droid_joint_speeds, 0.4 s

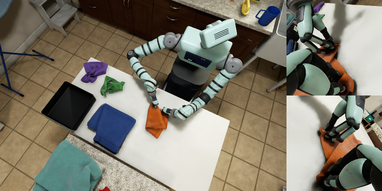R joints 53 60 -42 117 79 -69 36, 513 -143 816, 4 3 -100, 70 71 5, 0, tips 12 32 105, 18 42 106, 3 46 106. L joints 59 -2 -7 80 86 -122 -8, 537 -43 817, 0 -4 -100, 0 100 -4, 1, tips 13 -29 104, 18 -42 105, 7 -43 104. Torso joints 159. Base. Camera 923 -51 2014, -34 -16 -93, -45 89 1

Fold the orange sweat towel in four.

[0.09, 0.09, 0.04, 0.04, 0.19, -0.04, -0.04, 1.00, 0.000, 0.000, 0.000, 0.000, 0.000, 0.000, 0.000, 0.000, 0.000, 0.06, -0.05, 0.11, 0.10, 0.11, -0.27, 0.21, 1.00, 0.000, 0.000, 0.000, 0.000, 0.000, 0.000, 0.000, 0.000, 0.000, -0.001, 0.000, 0.000, 0.000]
